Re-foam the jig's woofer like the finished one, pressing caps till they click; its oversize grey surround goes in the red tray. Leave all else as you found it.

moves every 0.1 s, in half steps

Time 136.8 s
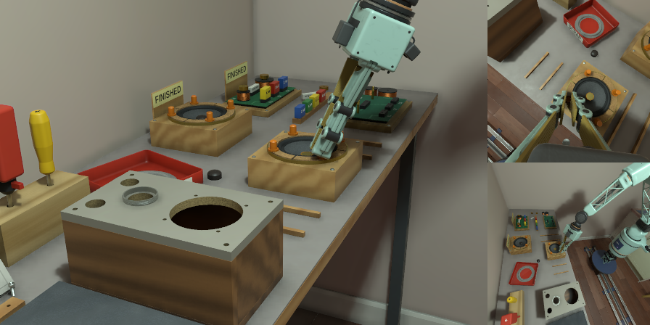C522 R533591501461592497495501600012e635425466

hold
hold
hold
hold
R500498500
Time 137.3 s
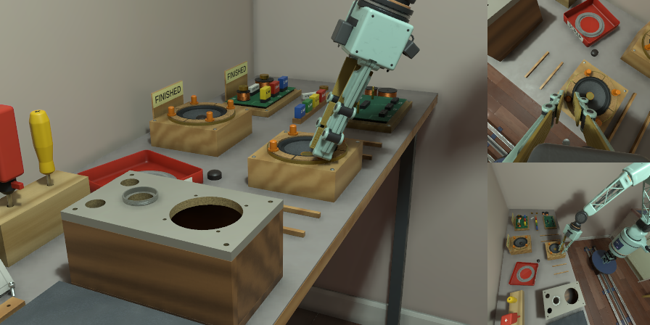C522 R533591501462593497495501600026e635425466

R498492499
R494484501500498500500
R481474506501492498500
R465470513504486495515
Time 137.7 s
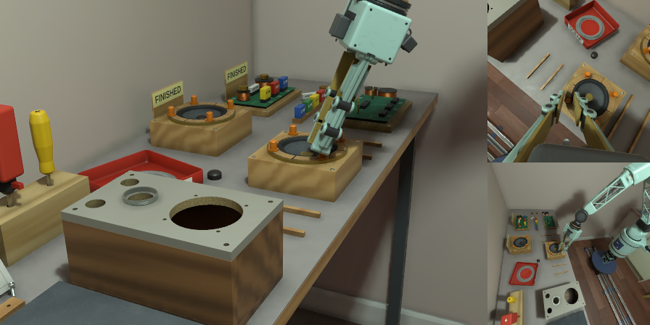C522 R531587502463593497492500600026e636425466

R439476521503478492500
R417488527503470492500
R405502533505466494500
R402508534504466495500
